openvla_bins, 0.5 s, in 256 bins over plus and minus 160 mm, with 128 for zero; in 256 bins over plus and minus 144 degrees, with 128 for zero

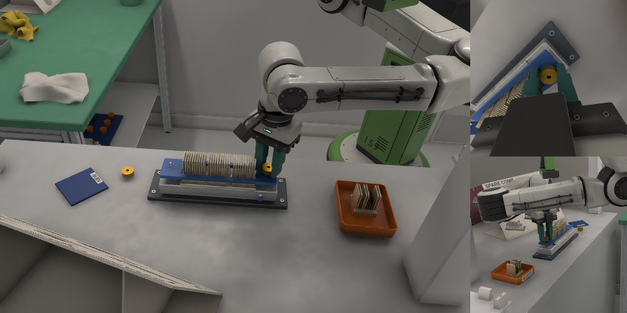R 70 21 792, -4 76 65, 82 40 -41, 27. Base. Camera 608, 4 -76 -65

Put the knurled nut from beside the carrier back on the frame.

128 128 128 127 144 142 1 128 128 128
